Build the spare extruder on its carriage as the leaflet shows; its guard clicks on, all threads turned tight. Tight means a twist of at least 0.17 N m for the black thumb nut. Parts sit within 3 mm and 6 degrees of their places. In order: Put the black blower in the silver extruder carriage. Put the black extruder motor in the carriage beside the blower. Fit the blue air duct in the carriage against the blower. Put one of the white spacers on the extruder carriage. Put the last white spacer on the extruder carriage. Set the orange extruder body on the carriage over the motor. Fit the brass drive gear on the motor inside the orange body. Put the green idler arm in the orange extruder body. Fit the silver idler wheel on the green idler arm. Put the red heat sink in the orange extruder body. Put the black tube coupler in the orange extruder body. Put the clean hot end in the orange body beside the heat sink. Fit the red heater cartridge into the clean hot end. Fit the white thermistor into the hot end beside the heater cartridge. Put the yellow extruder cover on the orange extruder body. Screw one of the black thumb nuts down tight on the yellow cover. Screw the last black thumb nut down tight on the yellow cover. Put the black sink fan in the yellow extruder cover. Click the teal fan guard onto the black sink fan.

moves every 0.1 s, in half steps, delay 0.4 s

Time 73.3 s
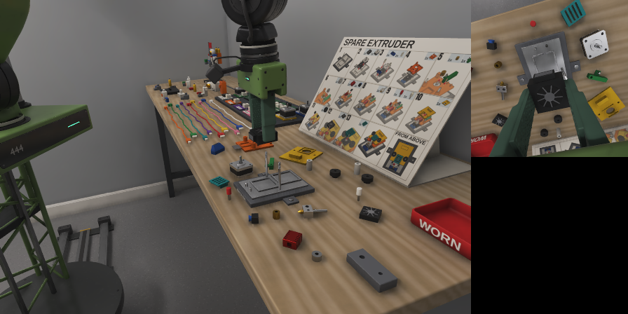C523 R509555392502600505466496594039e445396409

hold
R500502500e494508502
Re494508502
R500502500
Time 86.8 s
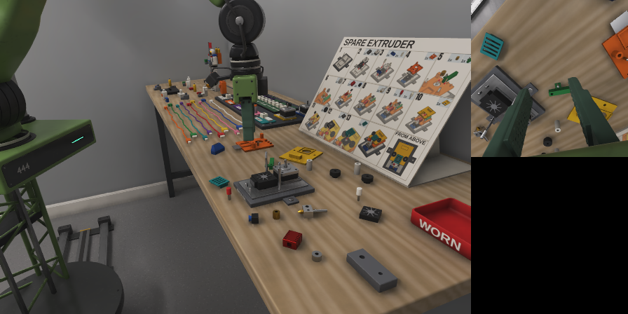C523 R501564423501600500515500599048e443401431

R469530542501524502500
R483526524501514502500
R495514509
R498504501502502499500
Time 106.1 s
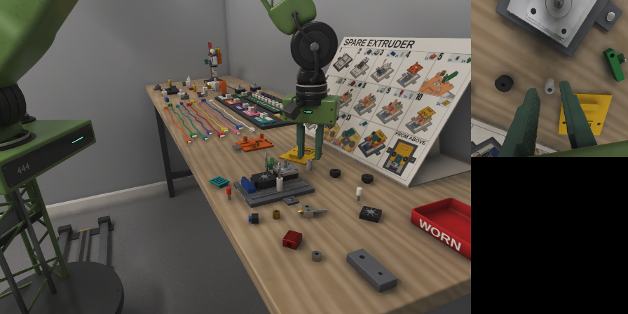C523 R536577413500600500409500542027e465423424

R500518500
R500512500
R500508500
hold
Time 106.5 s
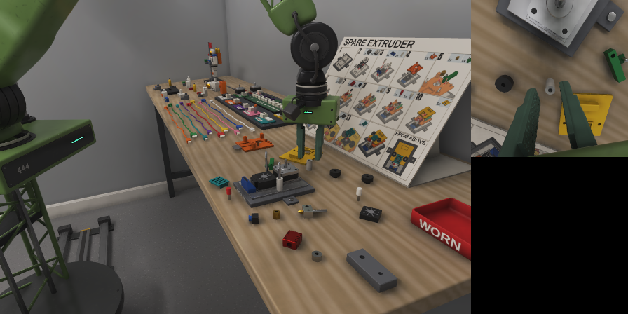C523 R536578413500600500409500542027e466423424

hold
R500500500502500499482
hold
R500500500500500500500
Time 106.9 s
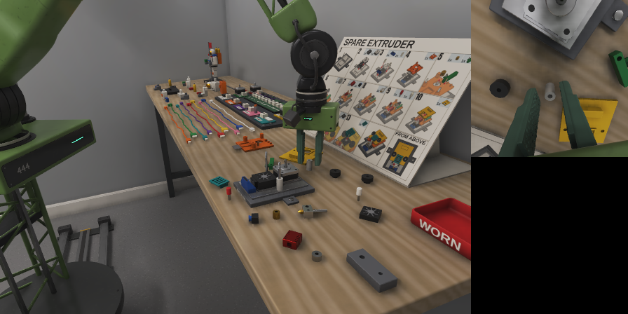C523 R536581413500600500409500542027e467425424

hold
hold
hold
hold
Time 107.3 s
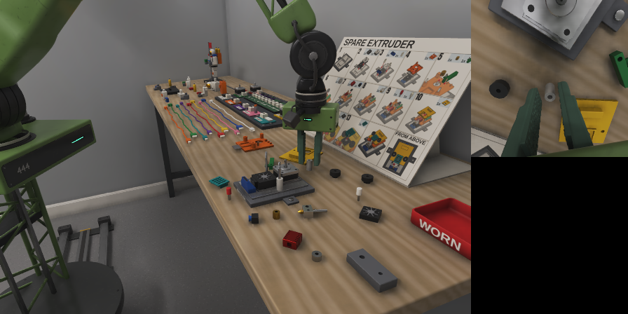C523 R536581412501600500409500542018e467425423

hold
R495478497500504500500
R487452493500512500500
R466430483500530500500
R445426472500550500500
R426430464500562500500
R420444459500568500500
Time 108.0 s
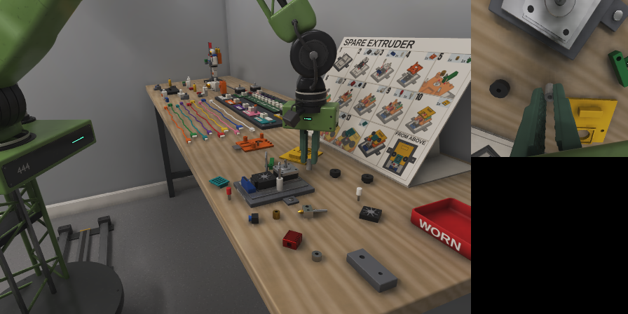C523 R535579412500600500410500543012e466424423

R428466463501562502500
R440486468501552502500
R461508480498536501500
R479518489498520501500
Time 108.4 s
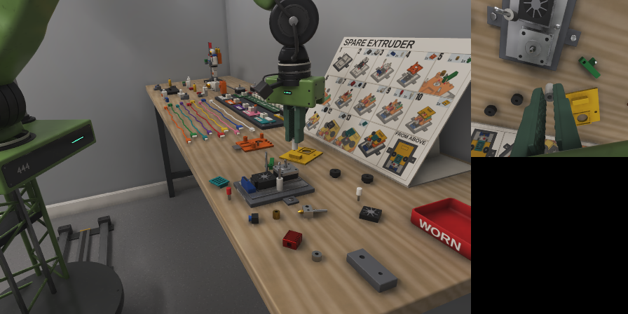C523 R524564407501600500430501571012e453410421

R492516496
hold
hold
hold
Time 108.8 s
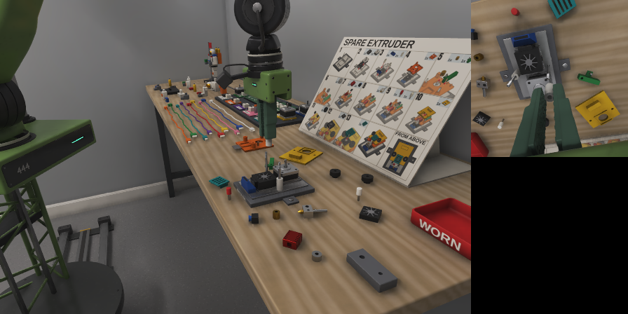C523 R511560400501600500463501593012e444404417

hold
hold
R503502500
R503506500
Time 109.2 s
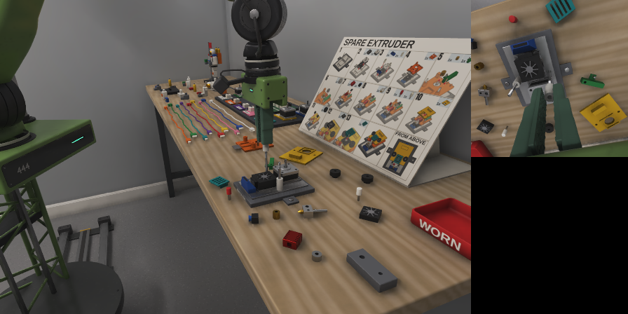C523 R510562399500600500466500594012e445405416

R500510500
R497512500
R497516500
R500520500500500500500
R500498500
hold
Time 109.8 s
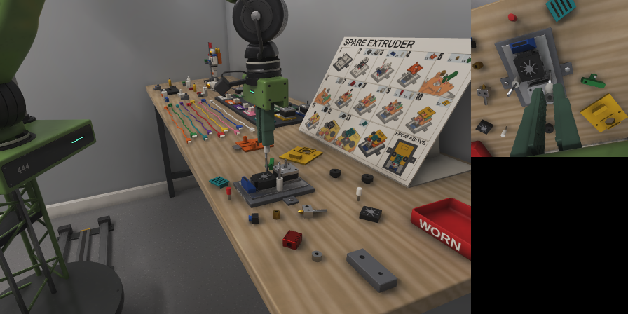C523 R510563399500600500466500594012e445405416

hold
hold
hold
hold
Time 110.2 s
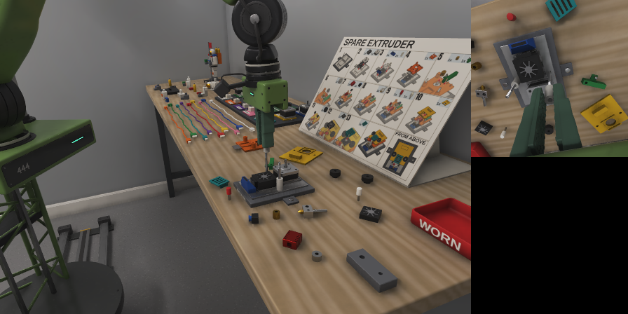C523 R510563399501600500466501594012e445405416

R500494500
R500488500
R500490500
hold
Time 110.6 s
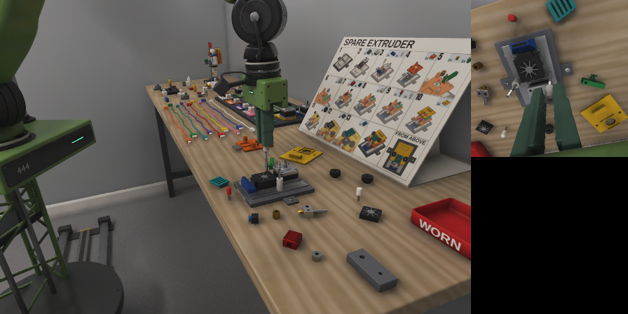C523 R510563399501600500466501594012e445405416

hold
hold
R500504500500500497500
R498510501501500494500
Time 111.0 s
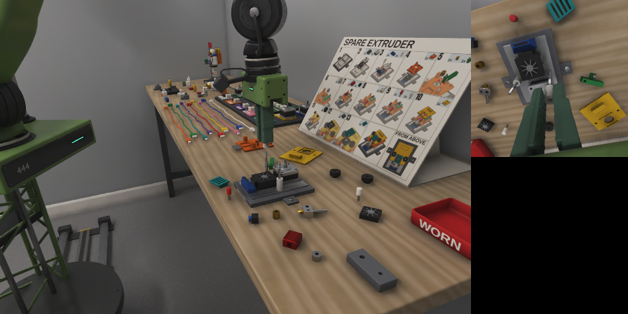C523 R510561399501600500466501594012e444404416

R500510500502500493500
R500510500
R500512500
R500512500
R500512500
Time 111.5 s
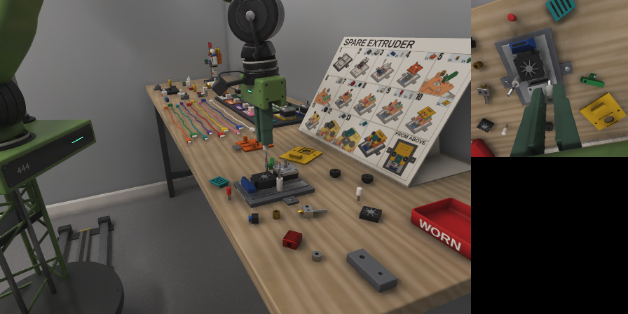C523 R510563399503600500466501594012e444404416

R500510500
R500512500
R498512501
R500512500
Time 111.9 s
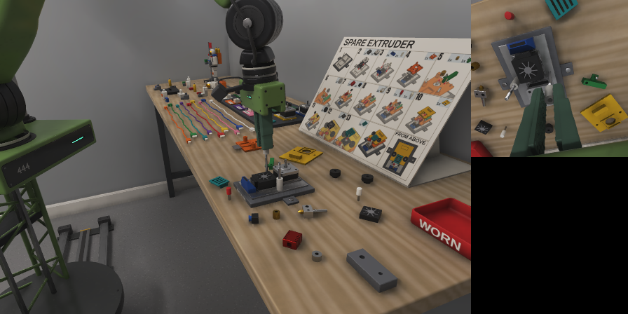C523 R510565399504600501466501594012e445405415

R500512500
R500510500
R500510500
R500510500
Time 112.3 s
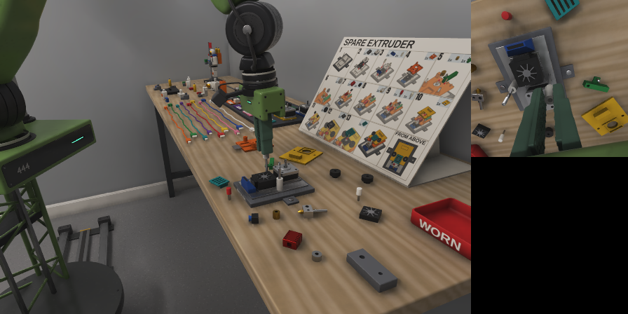C523 R510568399504600501466501594012e447407415

R502512499
R500512500
R500512500
R500510500
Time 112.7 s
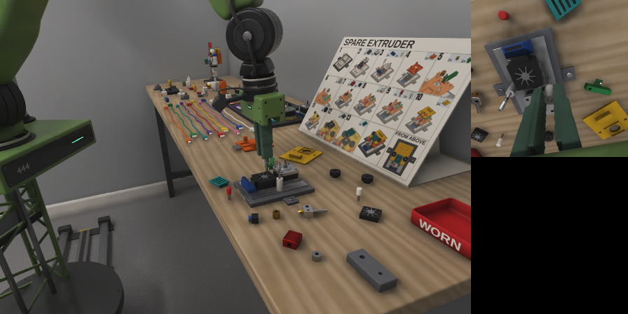C523 R510570399504600501466501594012e448408414

R500512500
R500512500
R500512500
R500510500
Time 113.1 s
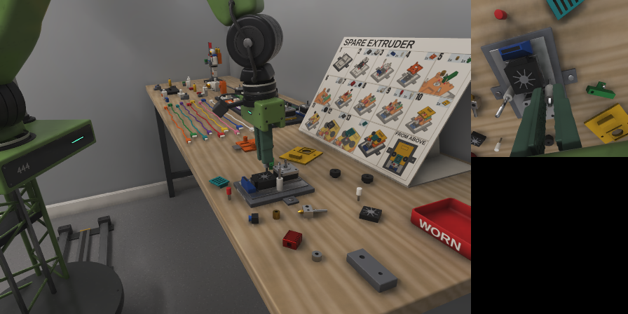C523 R510573399504600501466501594012e450410414

R500510500
R500510500
R500512500
R500512500
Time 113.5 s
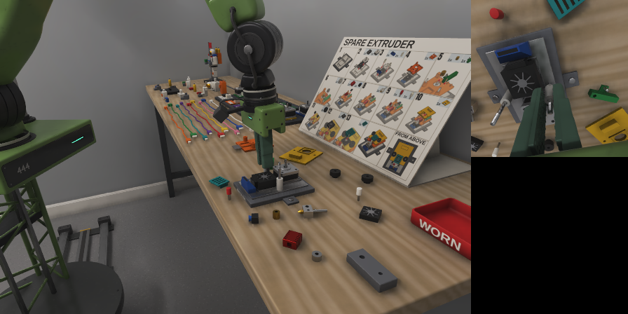C523 R510575399504600501466501594012e452411414

R500512500
R500500500
hold
hold
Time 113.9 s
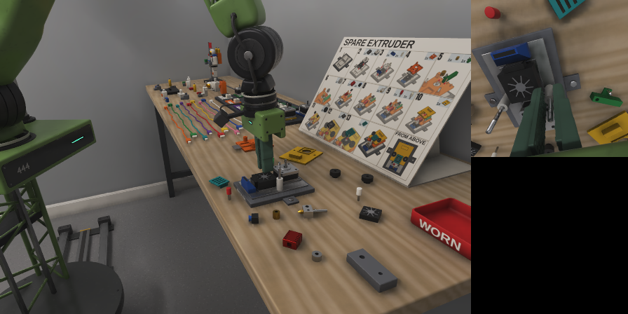C523 R510577399504600501466501594012e453413413

hold
hold
hold
R500496500502500499500
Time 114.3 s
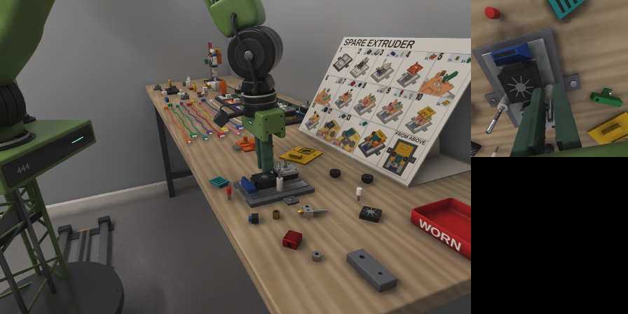C523 R510577399504600501466501594012e453413413

R500490500
R500480500
R500474500
R498472501
R500474500
R501474502
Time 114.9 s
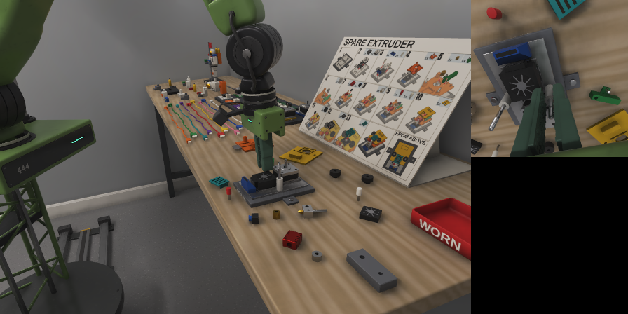C523 R510576399505600501466500594012e452412413

R500474500
R500472500
R500474500
R501480502
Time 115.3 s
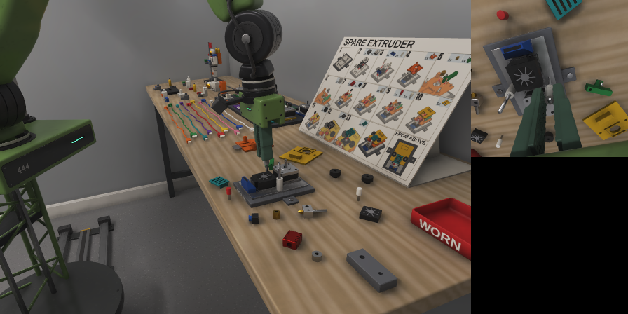C523 R510570399505600501466500594012e449408414

R501486502
R500492500
hold
hold
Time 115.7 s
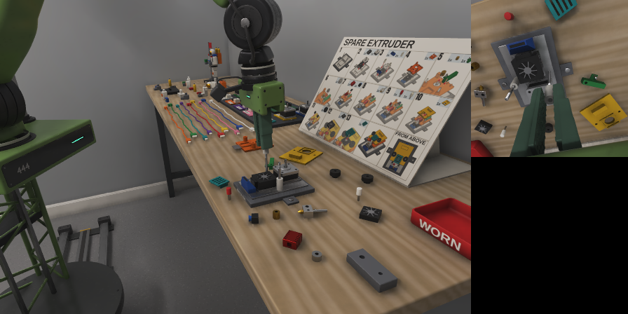C523 R510564399505600501466500594012e445405415

hold
R505490503500496500500
R516484508500488500500
R534490517500470500500
R553504525500454500500
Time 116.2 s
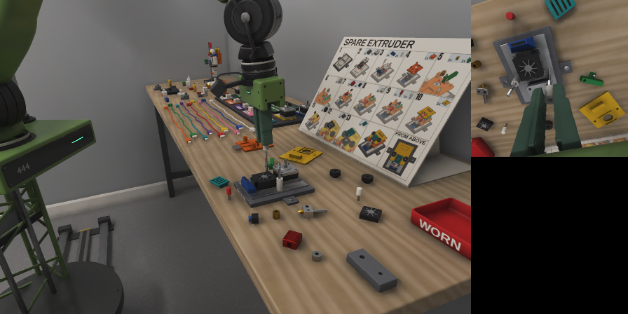C523 R510563399505600501466500594012e444404416

R564520533498444501500
R572532537500438500500
R571548536500442500500
R561558529500450500500
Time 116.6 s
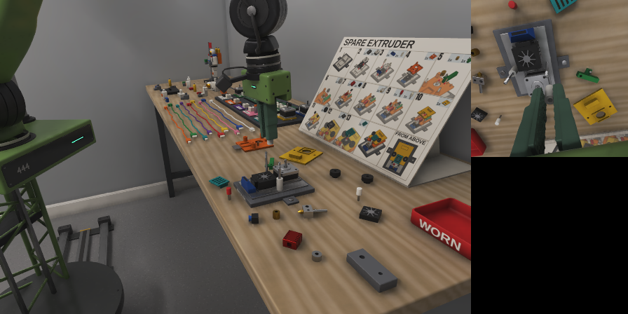C523 R514560401505600502455500589012e444404417

R543558522500462500500
R527556512500474497500
R512542506500486497500
R505528503
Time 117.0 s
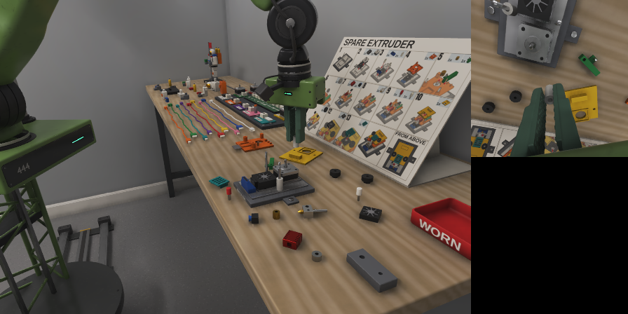C523 R529567409503600503421500561012e456414421

R501514502
R500504500500500500500
hold
hold
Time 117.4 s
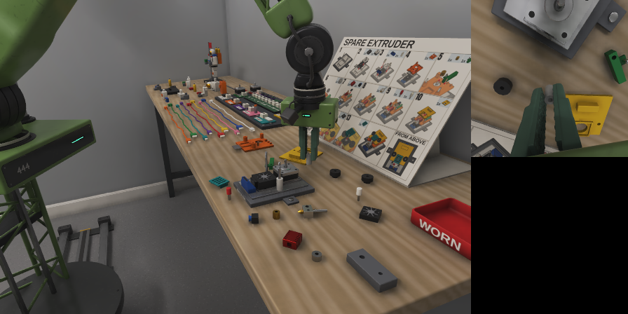C523 R536579412502600504410500543012e465423422

hold
R500504500
R500506500
R500508500
R500508500
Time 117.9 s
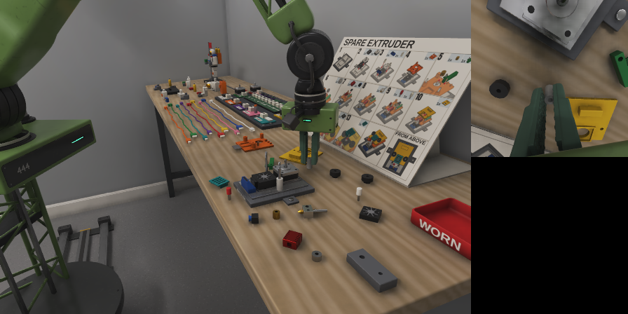C523 R536581413502600504409500542012e467425422

R500506500
R500500500
hold
hold
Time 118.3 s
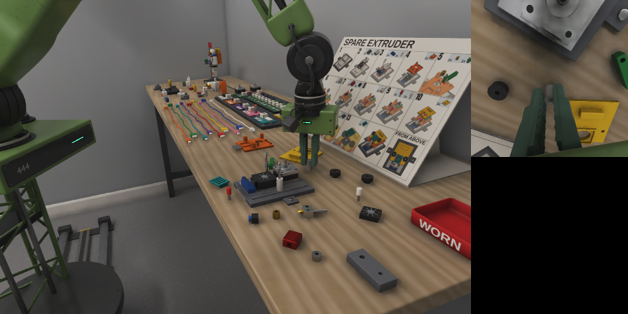C523 R536582413502600504409500542012e467425422

hold
hold
hold
R500500500500500500515
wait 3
R500498500
R500484500
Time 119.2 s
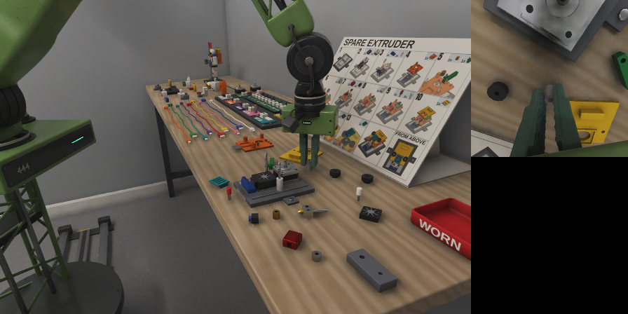C523 R536582413502600504409500542014e467425422

R500472500500502500500
R500466500498508501500
R500472500497516502500
R500484500497522502500
